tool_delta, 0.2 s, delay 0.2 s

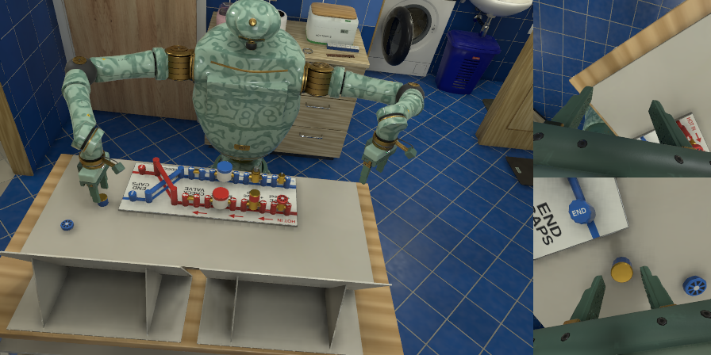R -405 982 924, 0 100 0, -11 0 -99, 50. L 425 872 983, 1 100 0, -73 1 -68, 79. Base. Camera 1045, 7 68 73, 99 -11 0

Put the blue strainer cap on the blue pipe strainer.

R500500531500500500500 L500500500 B500500500
